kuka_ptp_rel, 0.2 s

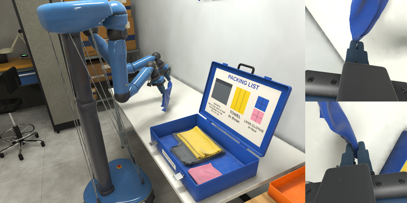R joints -18 -11 125 -11 -95 -10, 421 -150 228, 36 -8 -93, 39 -89 23, 11. L joints -16 21 85 9 -83 -128, 619 25 231, 34 -27 -90, -51 75 -42, 2. Torso joints 837. Base. Camera -447 -1327 850, 49 76 -43, 82 -57 -7

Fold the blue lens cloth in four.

R: PTP_REL {A1 3.08, A2 1.50, A3 -3.68, A4 1.98, A5 1.32, A6 -1.26}
R: GRIP(6.1)
L: PTP_REL {A1 -0.54, A2 1.62, A3 -4.81, A4 -0.14, A5 3.23, A6 0.00}
L: GRIP(3.5)
